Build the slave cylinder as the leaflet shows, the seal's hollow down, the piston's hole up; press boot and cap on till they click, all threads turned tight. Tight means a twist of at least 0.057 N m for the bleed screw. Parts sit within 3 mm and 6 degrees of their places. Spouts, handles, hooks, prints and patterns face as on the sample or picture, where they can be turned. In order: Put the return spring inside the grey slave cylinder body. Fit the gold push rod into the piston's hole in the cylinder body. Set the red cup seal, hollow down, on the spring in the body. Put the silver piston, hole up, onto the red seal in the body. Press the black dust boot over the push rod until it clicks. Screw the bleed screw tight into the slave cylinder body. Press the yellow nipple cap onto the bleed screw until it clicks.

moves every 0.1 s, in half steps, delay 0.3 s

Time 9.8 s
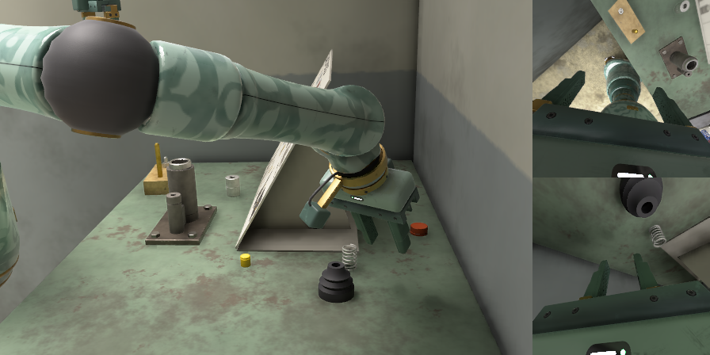C517 R538580429533587537425500566039e467512363 L420523533500600500559500419110e361472575

R475506534502488501500
R485506519500492500500
R493504507500496500500
R496502502
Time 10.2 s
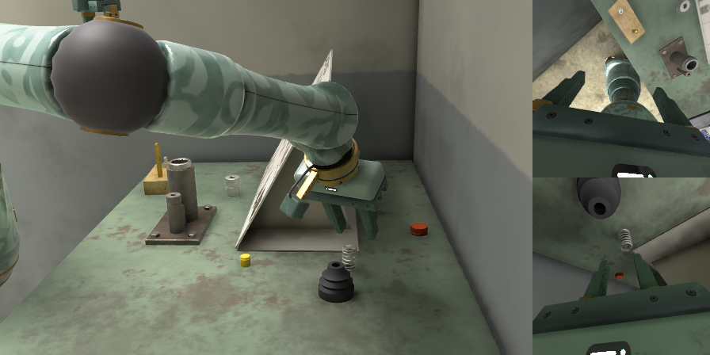C517 R530581440528587541417500556039e469512365 L420523533500600500559500419110e361472575

hold
hold
R498508499
R498518499
R498528499
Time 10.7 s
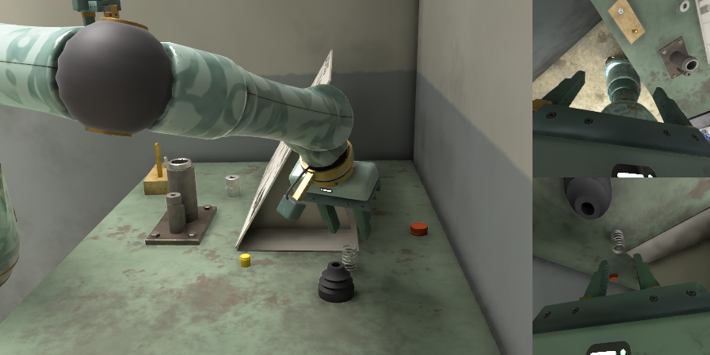C517 R529582442527587542415500553039e469512366 L420523533501600500559500419110e361472575

R498530499
R498524499
R500512500
hold
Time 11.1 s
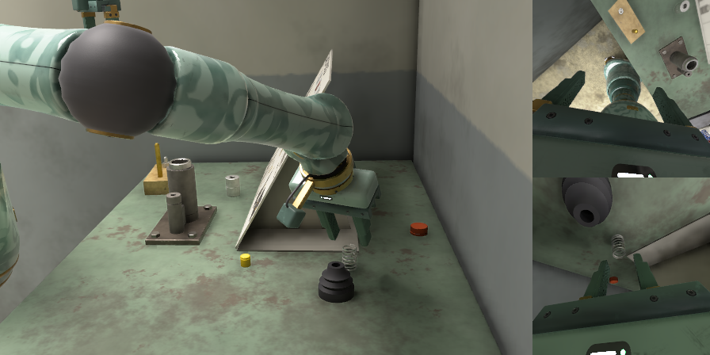C517 R528585441527587542415500553039e470513366 L420523533501600500559500419110e361472575

hold
R498500499500500500476
hold
hold
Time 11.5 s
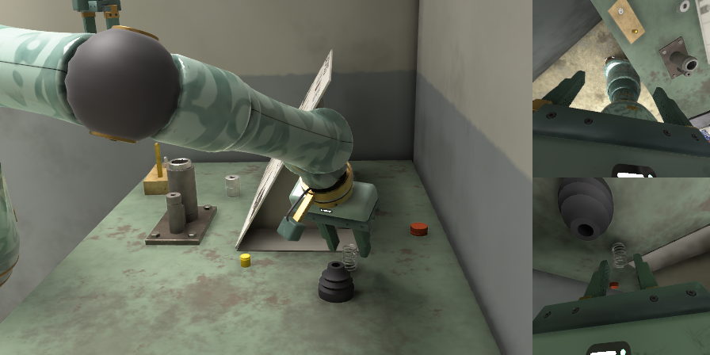C517 R528589441527587542415500553039e470514367 L420523533501600500559500419110e361472575

hold
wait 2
R497490501
R490480500500498500500
R471470504500492500500
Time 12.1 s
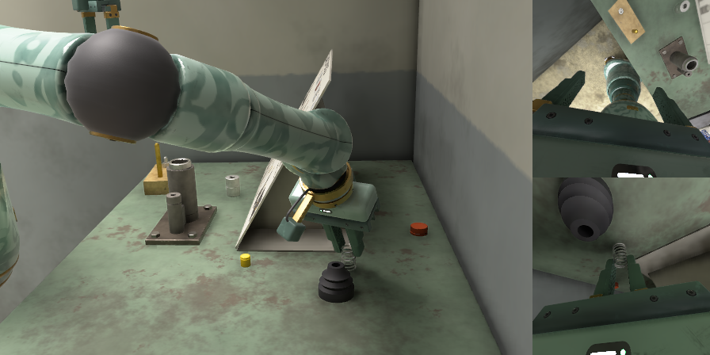C517 R528589441527587542415500553019e470514367 L420523533501600500559500419110e361472575

R449460507500486500500
R429448508500482500500
R415442507502476501500
R408438510502472501500
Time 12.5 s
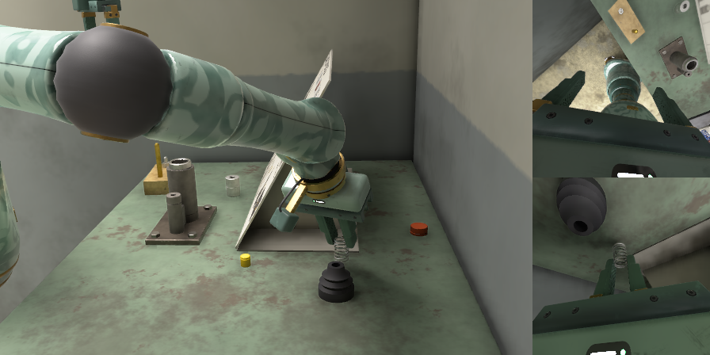C517 R524585442525587543414500550019e469513365 L420523533500600500559500419110e361472575

R406440513501472503500
R405444522499470502500
R405448532500466500500
R411454546502462501500
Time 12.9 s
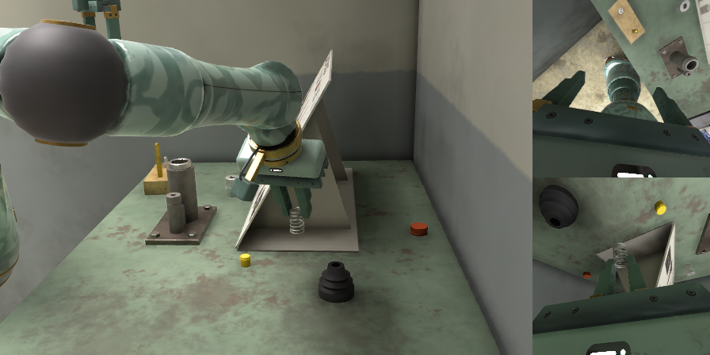C517 R507572444518586547406500535019e462512357 L420523533500600500559500419110e361472575

R416460559501460503500
R423466573499460502500e547484544
R429468582500460500500e556474563
R436472587502458501500
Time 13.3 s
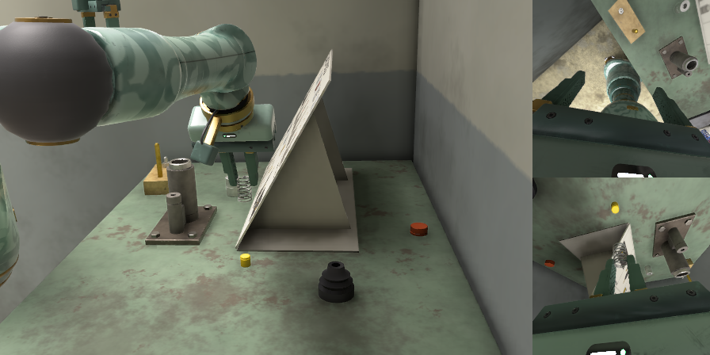C517 R488562451506586550401500511019e460511355 L420523533500600500559500419110e361472575

R437476588502458501500
R439480589502460501500
R441486586502462501500
R450494577502466501500
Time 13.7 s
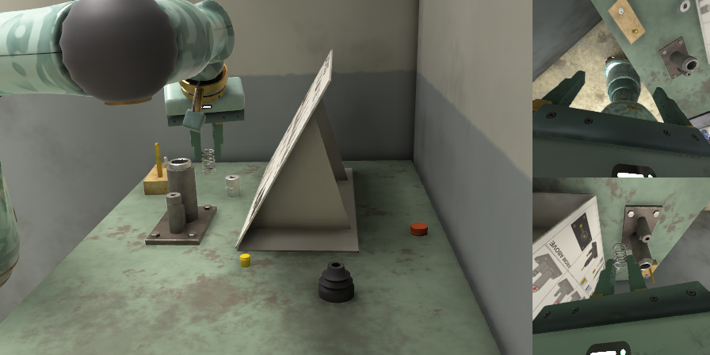C517 R474556469491587549402500481019e470506367 L420523533500600500559500419110e361472575

R460500565502472501500
R474504545500480500500
R485504529501488498500
R494502513503494499500
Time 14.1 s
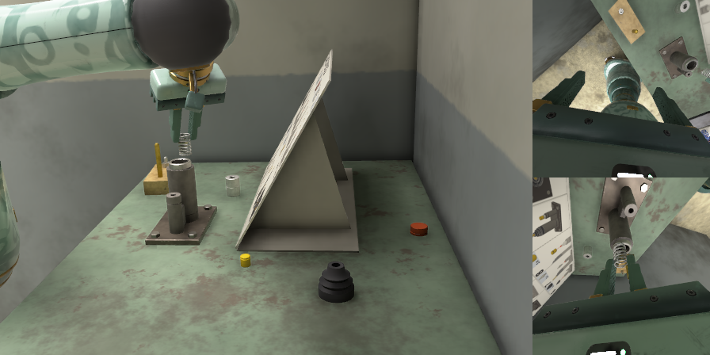C517 R462554486478587545410500456019e480503387 L420523533500600500559500419110e361472575

hold
hold
hold
R497508501
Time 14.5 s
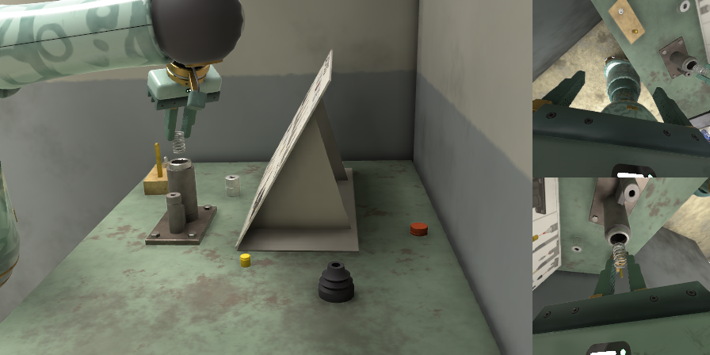C517 R459555491475586543414500449019e483503396 L420523533501600500559500419110e361472575

R494516501
R494520501
R497518501
R497518501
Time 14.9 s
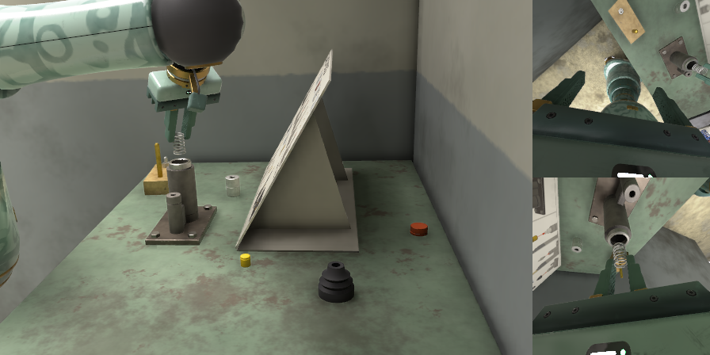C517 R459556491474586544414500449019e483503396 L420523533501600500559500419110e361472575

R500520500
R500520500e501502503
R498520499
R498518499
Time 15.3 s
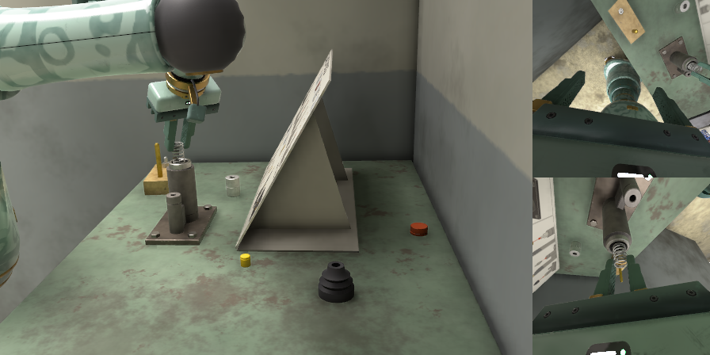C517 R459560492474586544414500449019e483505397 L420523533501600500559500419110e361472575

R498516499
R500510500
hold
hold
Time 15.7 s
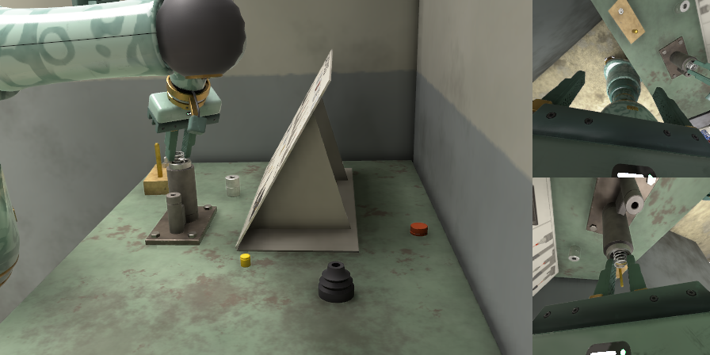C517 R459564492474586544414500449019e483506397 L420523533501600500559500419110e361472575

R503500499
R503498499
hold
R502498501
hold
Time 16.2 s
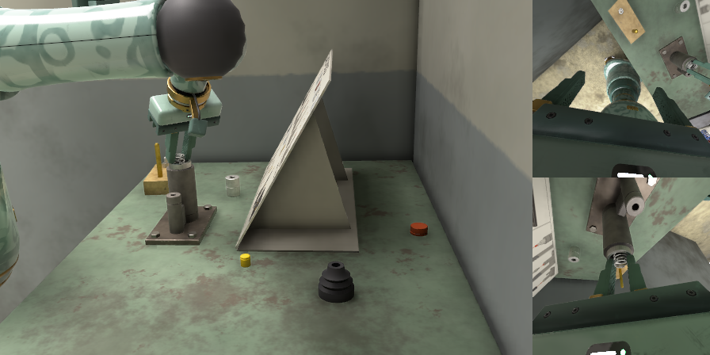C517 R459565492474586544414500449019e483507397 L420523533501600500559500419110e361472575

hold
R498498499
hold
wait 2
R498500499
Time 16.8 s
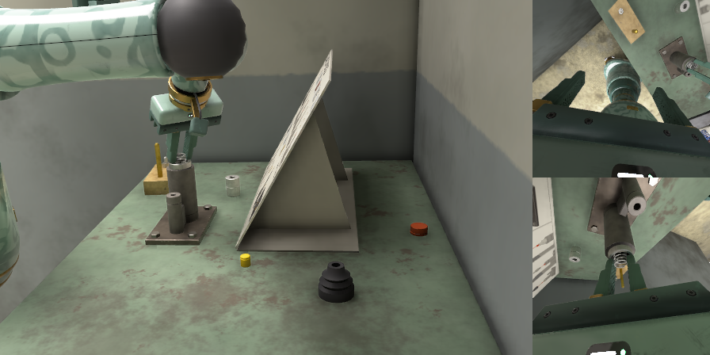C517 R459565492475586544414500449019e483506397 L420523533501600500559500419110e361472575

hold
hold
hold
R497498501
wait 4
R498500499500500500520
hold
hold
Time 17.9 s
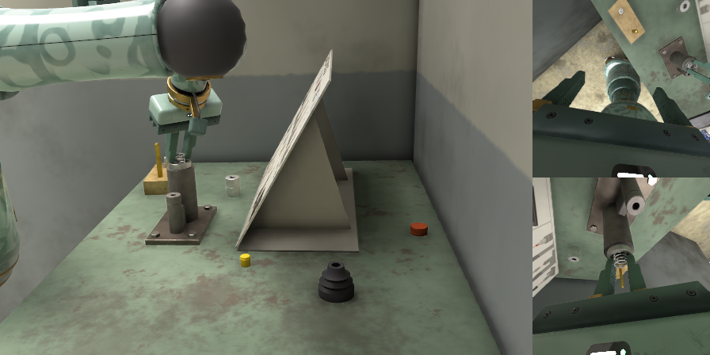C517 R459565492475586544414500449019e484506397 L420523533501600500559500419110e361472575

hold
hold
hold
hold
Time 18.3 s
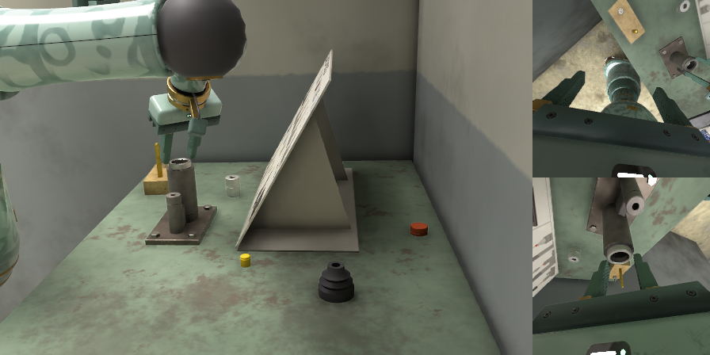C517 R459565492474586544414500449039e484506397 L420523533501600500559500419110e361472575

hold
hold
R501490496 L501496498
R506482487500504500500 L502496497500498500500
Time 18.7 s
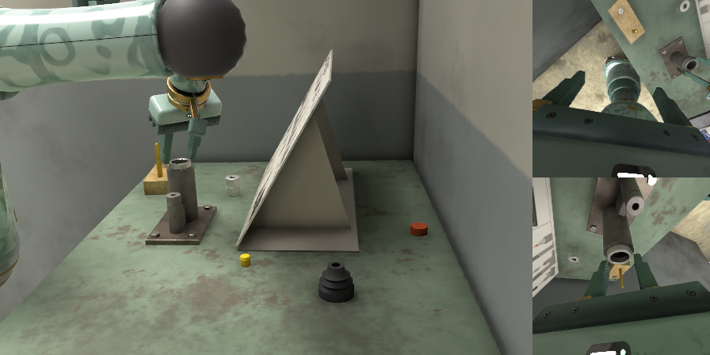C517 R459565492474586544414500449039e483506397 L420523533501600500559500419110e361472575

R518478466500510500500 L506500495499496502500
R528478444500518500500 L511508491498492503460
R541478422502526501500 L516518487497490505460
R550482408502534501500 L517526485497488505460
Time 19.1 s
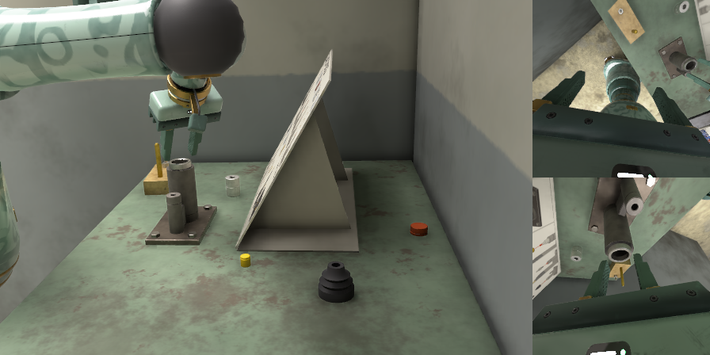C517 R460563490475586544413500451039e483506396 L421522533500600500560500420110e362472574

R555492405502540501500 L520534485497486505460
R558498404502542501500 L523542484494484505470
R564502406502546501500 L526548486494482505500
R569506409500548500500 L527550492494480505500
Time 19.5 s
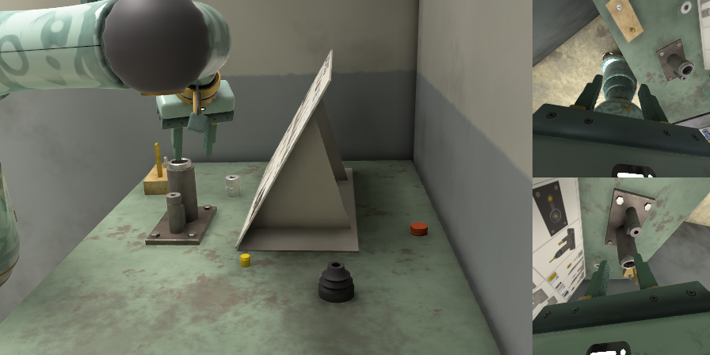C517 R469559473485586549405500470039e476506377 L424527530497600497566500425043e366473573

R578514418500550500500 L527550496491480506500
R587520429501550498500 L525552503491480506500
R598526446501548498500 L522552510492480504500
R605534460501544498500 L521552515492480504500
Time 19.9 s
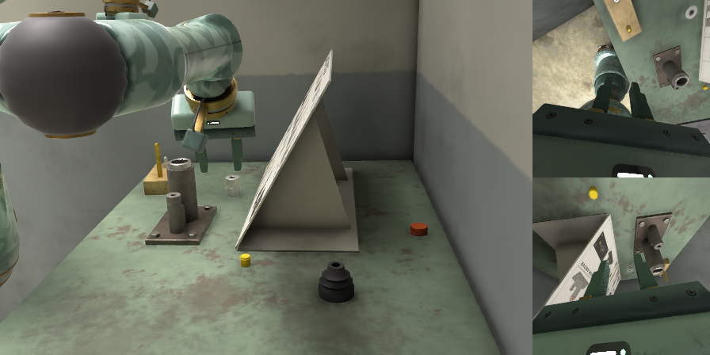C517 R483560454502585553400500503039e462510357 L430537528493599492576500435028e373478572

R608536477501540498500 L520550521492480504500
R609538490501538498500 L519550525492482504500
R610534502502536497500 L516546526492484504500
R611532511502534497500e553496553 L510544524495486504500
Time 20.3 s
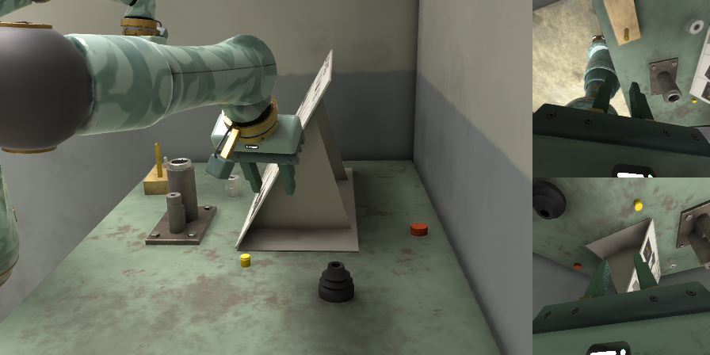C517 R504566443519584551407500536039e456511352 L435548530490598484584500446028e377485573

R611528518502534497500e557496566 L508540520496488502500
R611522522501536496500e557496573 L505536513497492501500
R595520524499534497500 L504528508497494501500
R581514524499530497500 L502522504
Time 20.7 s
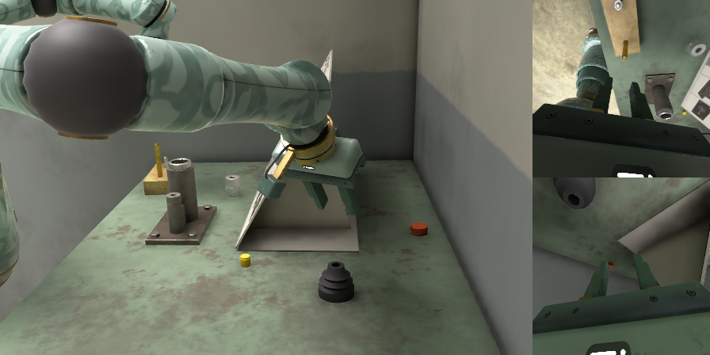C517 R527573443532583546419499559039e465511360 L438558535489597478590501456028e379493574

R558510518499522497500 L499514502
R535506512499514497500 L498510499
R514500507
hold
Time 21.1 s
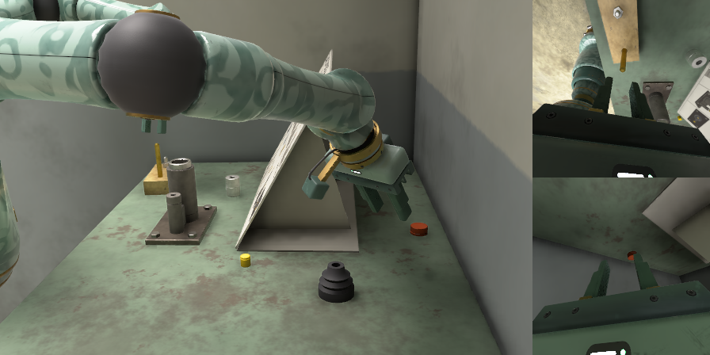C517 R547577447543583537435500576039e475511374 L439564537489597476592500460028e379497575

R499498502501500498500
hold
hold
hold
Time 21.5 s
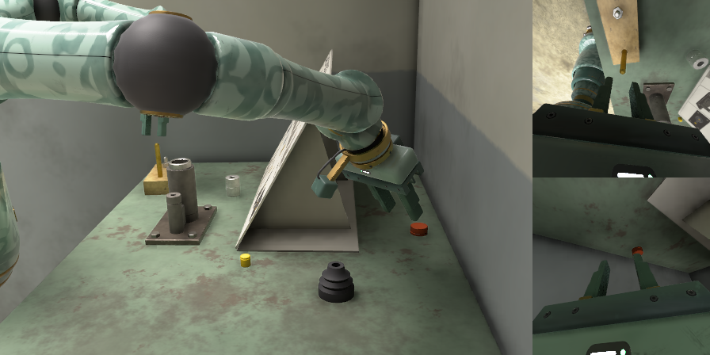C517 R550578448545582535438500578039e477512379 L439565537489597476592500460028e379498575

hold
L497498501
hold
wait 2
L501510503
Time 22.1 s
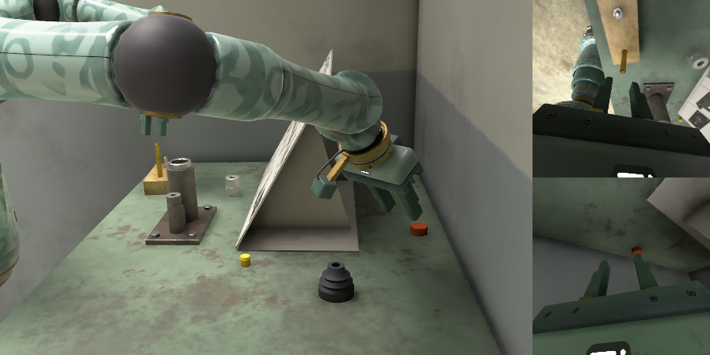C517 R550578449545582536438500578039e477512378 L439565537489597476592500460028e379498575

L500520507
R500500500 L500530507
L499532504
L500526500
L498514499
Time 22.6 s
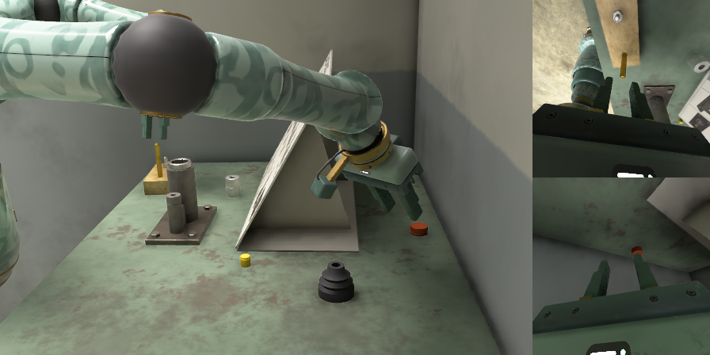C517 R550578449545582536438500578039e477512378 L439567538489597476592500460028e379499576

L498506499
hold
hold
L500498500500500500472
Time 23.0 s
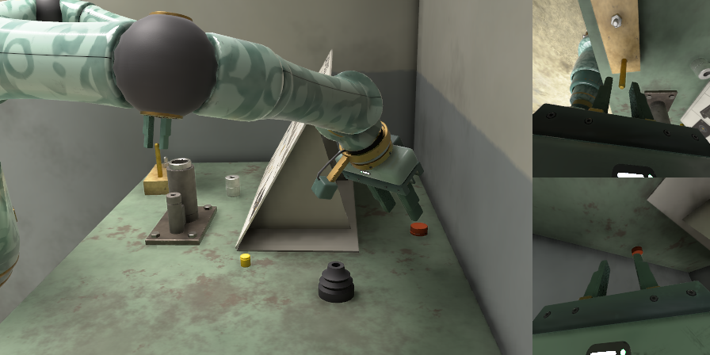C517 R550578449545582536438500578039e477512378 L439572538489597476592500460028e380502576

hold
hold
hold
hold
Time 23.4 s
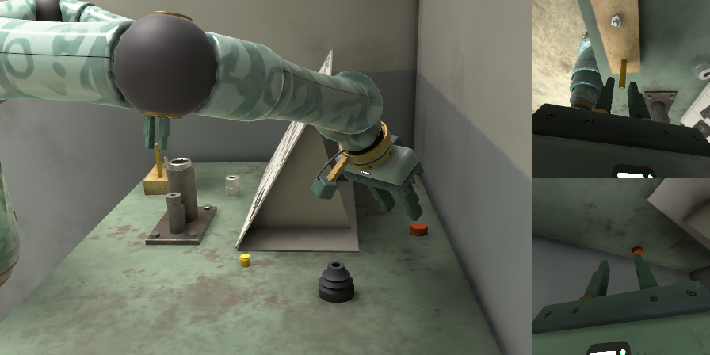C517 R550578449545582536438500578039e477512378 L439572538489597476592500460010e380503576

hold
L498490499
L498478499
R498498499 L500458500
L502440497500498500500
L516428484500494500500
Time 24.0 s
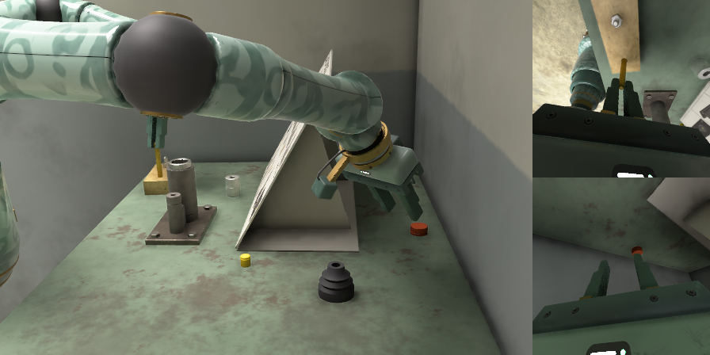C517 R550578449545582536438500578039e477512378 L439571538489597476592500460009e380502576

L533426467500488500500
L551436447500482500500
L560450434500476500500
L557460423500474500500
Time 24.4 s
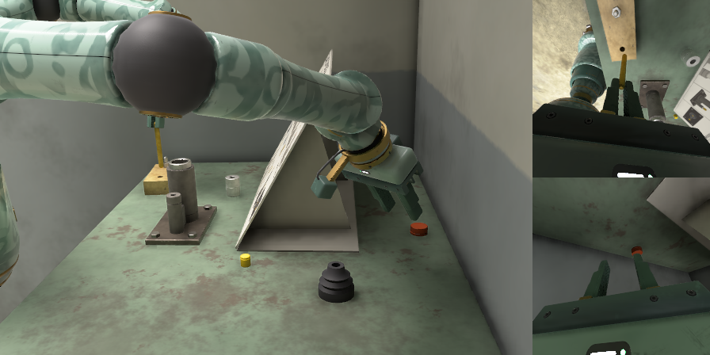C517 R550577449545582536438500578039e477512378 L442559536490597476593500463009e380496574

L551462418501474498500
L540462413501474498500
L530462409498472499500
L519462409498472499500
